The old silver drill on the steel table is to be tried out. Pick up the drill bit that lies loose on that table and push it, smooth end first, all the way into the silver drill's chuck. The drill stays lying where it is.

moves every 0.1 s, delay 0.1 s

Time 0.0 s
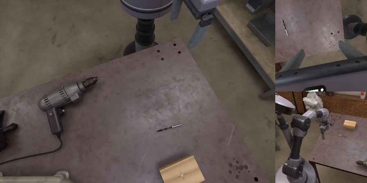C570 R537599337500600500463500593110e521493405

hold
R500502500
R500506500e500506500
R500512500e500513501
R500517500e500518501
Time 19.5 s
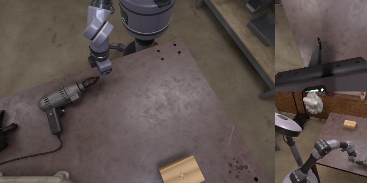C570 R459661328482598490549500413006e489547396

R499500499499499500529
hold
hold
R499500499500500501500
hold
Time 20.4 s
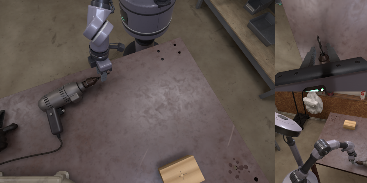C570 R459660328482598489550500413035e490546397

R513467507
R518461511
R522459513
R521464513
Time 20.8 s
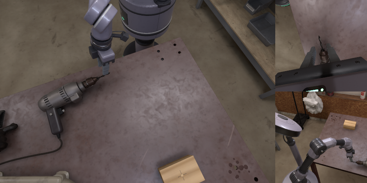C570 R464646331482598489550499414035e494538404

R516472510
R510483506
R505493503
hold
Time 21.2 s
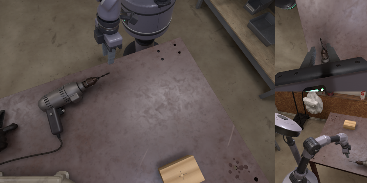C570 R471634335482598489550499414035e499531413

hold
hold
hold
hold
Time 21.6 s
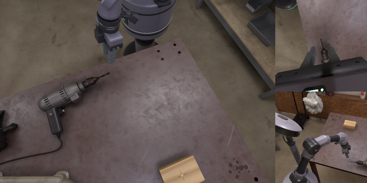C570 R472633335482598489550500413035e499531413

hold
hold
hold
hold
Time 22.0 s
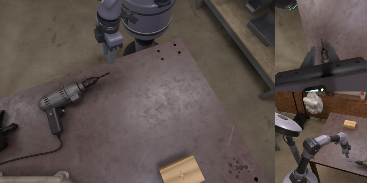C570 R472633335482598489550500413035e499531413

hold
hold
hold
hold
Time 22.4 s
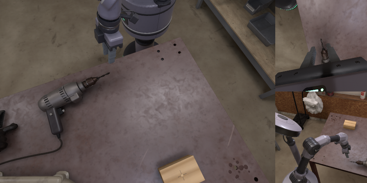C570 R472633335482598489550500413035e499531413

done
